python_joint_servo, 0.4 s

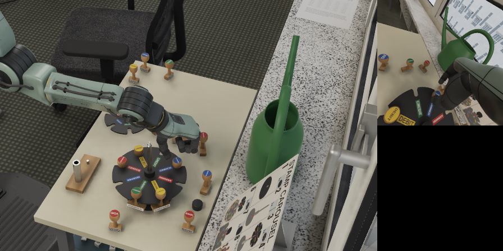R joints -6 19 79 27 -72 -48, 652 158 850, 0 1 -100, 63 78 1, 24, tips 20 26 149, 20 86 150, 8 52 85, -13 49 76. Torso joints 724. Camera 1156 -827 2032, -31 64 -70, 88 47 4
arm.servo_j([-0.098, 0.334, 1.380, 0.470, -1.257, -0.831])
arm.gripper.move(0.024)
arm.move_thumb(0.020, 0.026, 0.149)
arm.move_index(0.020, 0.086, 0.150)
arm.move_middle(0.008, 0.052, 0.085)
arm.move_ring(-0.013, 0.049, 0.076)
torso.move(0.724)

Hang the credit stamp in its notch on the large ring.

arm.servo_j([-0.222, 0.343, 1.357, 0.530, -1.317, -0.976])
arm.gripper.move(0.027)
arm.move_thumb(0.020, 0.024, 0.149)
arm.move_index(0.020, 0.088, 0.150)
arm.move_middle(0.008, 0.052, 0.089)
arm.move_ring(-0.013, 0.049, 0.079)
